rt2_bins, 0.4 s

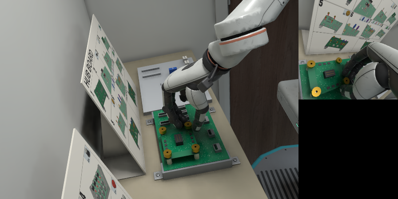R 522 214 60, 0 1 -100, 79 -62 0, 24, tips 20 44 177, 33 90 178, 9 89 178, -14 57 88, -31 57 78. Camera 528 809 561, 11 -82 -57, -99 -2 -17

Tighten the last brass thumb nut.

0 128 127 130 128 128 152 211 129 128 128 128 127 128 128 128 128 128 128 131 129 127 131
